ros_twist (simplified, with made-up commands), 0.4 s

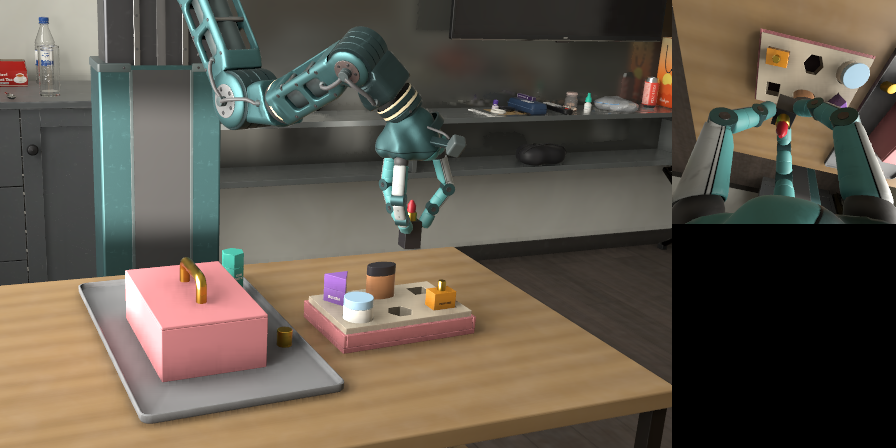R 527 232 151, 3 7 -100, -27 -96 -8, 24, tips 0 -19 152, 19 11 152, -18 11 152. Base. Camera 1623 -352 514, -88 38 -29, 38 92 5

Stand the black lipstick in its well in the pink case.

twist: {linear: {x: -0.022, y: 0.059, z: -0.107}, angular: {x: -0.01, y: 0.01, z: 0.23}}
gripper: {position: 0.009}
thumb: {thumb_x: 0.000, thumb_y: 0.000, thumb_z: 0.000}
index: {index_x: 0.000, index_y: 0.000, index_z: 0.000}
middle: {middle_x: 0.001, middle_y: 0.002, middle_z: -0.002}
cmd_vel: {linear: {x: 0.000, y: 0.000}, angular: {z: 0.000}}
